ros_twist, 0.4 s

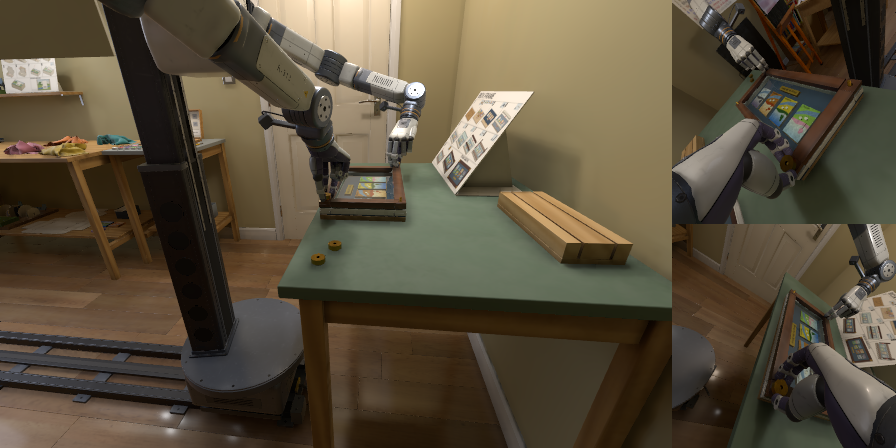R 311 -205 862, -1 0 -100, 40 92 -1, 17, tips 14 30 124, 24 62 125, 5 62 125, -10 43 56, -22 42 51. L 554 95 861, 0 0 -100, 56 83 0, 18, tips 15 -29 124, 24 -63 125, 7 -62 125, -10 -43 56, -22 -42 51. Base. Camera 302 -887 1078, 4 92 -40, 100 -6 -3

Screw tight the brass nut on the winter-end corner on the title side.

right_twist: {linear: {x: -0.001, y: -0.001, z: -0.003}, angular: {x: -0.01, y: 0.00, z: -1.35}}
right_gripper: {position: 0.002}
right_thumb: {thumb_x: 0.000, thumb_y: 0.000, thumb_z: 0.000}
right_index: {index_x: 0.000, index_y: 0.000, index_z: 0.000}
right_middle: {middle_x: 0.000, middle_y: 0.000, middle_z: 0.000}
right_ring: {ring_x: 0.000, ring_y: 0.000, ring_z: 0.000}
right_little: {little_x: 0.000, little_y: 0.000, little_z: 0.000}
left_twist: {linear: {x: 0.001, y: 0.001, z: 0.002}, angular: {x: 0.00, y: 0.01, z: -1.34}}
left_gripper: {position: 0.003}
left_thumb: {thumb_x: 0.001, thumb_y: -0.015, thumb_z: -0.005}
left_index: {index_x: -0.003, index_y: 0.005, index_z: -0.001}
left_middle: {middle_x: -0.002, middle_y: 0.003, middle_z: -0.001}
left_ring: {ring_x: 0.000, ring_y: 0.000, ring_z: 0.000}
left_little: {little_x: 0.000, little_y: 0.000, little_z: 0.000}
cmd_vel: {linear: {x: 0.000, y: 0.000}, angular: {z: 0.000}}
